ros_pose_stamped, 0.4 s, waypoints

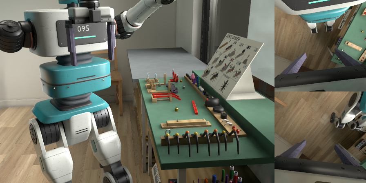R 282 -422 224, 0 0 -100, 0 100 0, 128. L 302 -45 319, 0 0 -100, 0 100 0, 128. Base. Camera 1118 -455 497, -77 56 -31, 59 81 -2
right_pose: {position: {x: 0.2818, y: -0.4224, z: 0.2245}, orientation: {x: 0.000, y: -1.000, z: 0.000, w: 0.001}}
right_gripper: {position: 0.1280}
left_pose: {position: {x: 0.3017, y: -0.0447, z: 0.3190}, orientation: {x: -0.001, y: 1.000, z: -0.001, w: 0.000}}
left_gripper: {position: 0.1280}
base: {forward: 0.0000, left: 0.0000, turn_left: 0.000}

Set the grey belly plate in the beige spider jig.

right_pose: {position: {x: 0.2821, y: -0.4223, z: 0.2244}, orientation: {x: 0.000, y: -1.000, z: 0.000, w: 0.000}}
left_pose: {position: {x: 0.3019, y: -0.0447, z: 0.3189}, orientation: {x: -0.001, y: 1.000, z: -0.001, w: 0.000}}
base: {forward: 0.0215, left: 0.0029, turn_left: 0.261}
